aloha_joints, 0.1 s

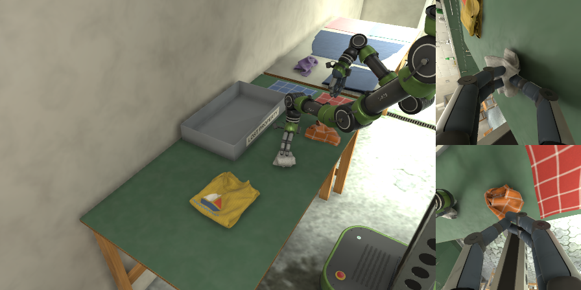R joints 20 3 116 57 -111 111, 464 -238 193, 6 20 -98, -25 -95 -21, 0, tips 0 -5 144, 12 3 146, -12 4 146. L joints -29 30 47 -10 -88 135, 526 93 35, -21 79 -58, 15 -56 -81, 4, tips 0 9 143, 12 -12 146, -12 -11 146. Torso joints 698. Base. Camera 53 1164 1004, 49 -61 -62, -80 -59 -4
[-0.501, 0.528, 0.825, -0.182, -1.527, 2.358, 0.03, 0.000, 0.009, 0.143, 0.012, -0.012, 0.146, -0.012, -0.011, 0.146, 0.348, 0.044, 2.029, 0.994, -1.931, 1.930, 0.00, 0.000, -0.005, 0.144, 0.012, 0.003, 0.146, -0.012, 0.004, 0.146, 0.698, 0.000, 0.000, 0.000]

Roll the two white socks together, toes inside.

[-0.512, 0.561, 0.758, -0.178, -1.492, 2.374, 0.00, 0.000, 0.003, 0.140, 0.012, -0.005, 0.143, -0.012, -0.004, 0.143, 0.348, 0.044, 2.029, 0.994, -1.931, 1.930, 0.00, 0.000, -0.004, 0.144, 0.012, 0.002, 0.146, -0.012, 0.004, 0.145, 0.698, 0.000, 0.000, 0.000]
